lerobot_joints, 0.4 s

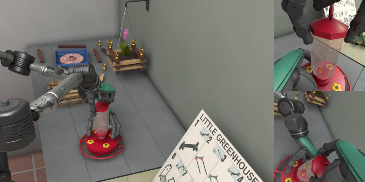R joints 124 61 -116 119 -92 47 -161, 487 -137 169, 0 -1 -100, 76 65 -1, 47, tips 15 16 124, 24 77 125, 6 80 125, -10 43 56, -22 41 51. L joints 56 21 -63 89 68 -43 31, 490 -135 51, -31 -58 -76, -85 53 -6, 78, tips 15 0 125, 23 -93 125, 6 -94 126, -10 -40 66, -22 -39 59. Torso joints 229. Base. Camera 233 -1127 881, 31 79 -53, 93 -36 2
{"right_j1.pos": 124.2, "right_j2.pos": 60.6, "right_j3.pos": -115.8, "right_j4.pos": 118.8, "right_j5.pos": -92.3, "right_j6.pos": 46.7, "right_j7.pos": -160.5, "right_grip.pos": 49, "right_thumb_x.pos": 15.4, "right_thumb_y.pos": 16.2, "right_thumb_z.pos": 124.3, "right_index_x.pos": 24.2, "right_index_y.pos": 77.0, "right_index_z.pos": 125.3, "right_middle_x.pos": 6.2, "right_middle_y.pos": 80.1, "right_middle_z.pos": 125.2, "right_ring_x.pos": -10.0, "right_ring_y.pos": 43.2, "right_ring_z.pos": 55.9, "right_little_x.pos": -21.5, "right_little_y.pos": 41.4, "right_little_z.pos": 51.2, "left_j1.pos": 55.6, "left_j2.pos": 21.2, "left_j3.pos": -63.1, "left_j4.pos": 89.4, "left_j5.pos": 68.5, "left_j6.pos": -43.3, "left_j7.pos": 30.7, "left_grip.pos": 81, "left_thumb_x.pos": 15.1, "left_thumb_y.pos": -0.3, "left_thumb_z.pos": 124.7, "left_index_x.pos": 23.3, "left_index_y.pos": -92.6, "left_index_z.pos": 125.4, "left_middle_x.pos": 6.4, "left_middle_y.pos": -93.6, "left_middle_z.pos": 125.9, "left_ring_x.pos": -10.0, "left_ring_y.pos": -39.9, "left_ring_z.pos": 66.0, "left_little_x.pos": -21.6, "left_little_y.pos": -38.8, "left_little_z.pos": 59.4, "t1.pos": 229.3, "forward.pos": 0.0, "left.pos": 0.0, "turn_left.pos": 0.0}

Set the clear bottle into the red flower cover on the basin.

{"right_j1.pos": 123.9, "right_j2.pos": 60.6, "right_j3.pos": -115.7, "right_j4.pos": 118.8, "right_j5.pos": -92.6, "right_j6.pos": 46.6, "right_j7.pos": -160.4, "right_grip.pos": 33, "right_thumb_x.pos": 17.9, "right_thumb_y.pos": 45.3, "right_thumb_z.pos": 117.3, "right_index_x.pos": 22.4, "right_index_y.pos": 63.1, "right_index_z.pos": 122.6, "right_middle_x.pos": 6.2, "right_middle_y.pos": 65.9, "right_middle_z.pos": 121.4, "right_ring_x.pos": -10.1, "right_ring_y.pos": 43.5, "right_ring_z.pos": 55.7, "right_little_x.pos": -21.1, "right_little_y.pos": 41.4, "right_little_z.pos": 51.2, "left_j1.pos": 55.6, "left_j2.pos": 21.1, "left_j3.pos": -63.0, "left_j4.pos": 89.3, "left_j5.pos": 68.5, "left_j6.pos": -43.4, "left_j7.pos": 30.6, "left_grip.pos": 81, "left_thumb_x.pos": 15.1, "left_thumb_y.pos": -0.3, "left_thumb_z.pos": 124.7, "left_index_x.pos": 23.3, "left_index_y.pos": -92.8, "left_index_z.pos": 125.3, "left_middle_x.pos": 5.2, "left_middle_y.pos": -93.5, "left_middle_z.pos": 125.5, "left_ring_x.pos": -10.0, "left_ring_y.pos": -39.8, "left_ring_z.pos": 65.9, "left_little_x.pos": -21.2, "left_little_y.pos": -39.2, "left_little_z.pos": 59.2, "t1.pos": 229.2, "forward.pos": -0.2, "left.pos": 0.0, "turn_left.pos": 0.0}
